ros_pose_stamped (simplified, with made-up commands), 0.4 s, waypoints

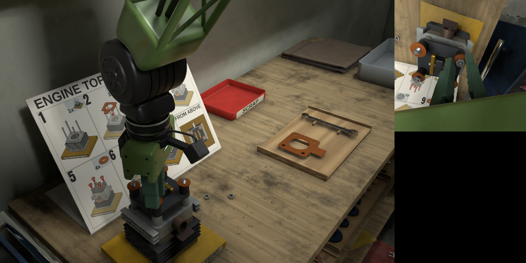R 529 138 170, 0 0 -100, -78 63 0, 19. Base. Camera 65 285 614, 76 -37 -54, -44 -90 -1
pose: {position: {x: 0.5289, y: 0.1382, z: 0.1697}, orientation: {x: 0.431, y: -0.903, z: 0.000, w: 0.001}}
gripper: {position: 0.0191}
base: {forward: 0.0000, left: 0.0000, turn_left: 0.000}

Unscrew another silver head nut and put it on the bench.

pose: {position: {x: 0.5286, y: 0.1382, z: 0.1694}, orientation: {x: 0.430, y: -0.903, z: 0.000, w: 0.001}}
gripper: {position: 0.0001}
base: {forward: 0.0000, left: -0.0001, turn_left: 0.000}
